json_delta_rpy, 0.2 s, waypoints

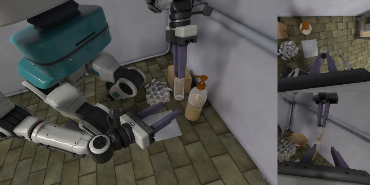R 403 18 413, 37 90 -24, 91 -29 29, 64. L 393 150 477, 18 -29 -94, 68 -66 33, 22. Camera 500 -226 833, -43 49 -76, 84 52 -15

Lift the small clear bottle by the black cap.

{"right": {"rotation": {"roll": 0.1, "pitch": 0.0, "yaw": 0.0}}, "left": {"position": {"x": 13.2, "y": -30.0, "z": 6.8}, "rotation": {"roll": -0.9, "pitch": -1.5, "yaw": -4.4}, "grip": 0.11}}
